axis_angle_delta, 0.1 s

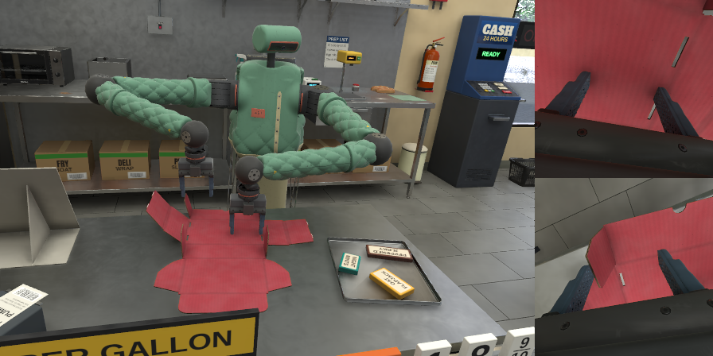R 723 -225 886, -1 3 -100, -10 99 3, 83. L 831 -46 815, 1 0 -100, -11 99 0, 82. Base. Camera 1923 0 1445, -93 1 -38, -2 100 6

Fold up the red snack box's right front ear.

right position: -0.3 3.9 -1.0; rotation: 0.99 0.00 0.13 3.3; gripper: 8.2
left position: -0.1 0.1 -1.6; rotation: 0.04 0.94 0.33 0.2; gripper: 8.2
base: 0.0 0.0 0.0
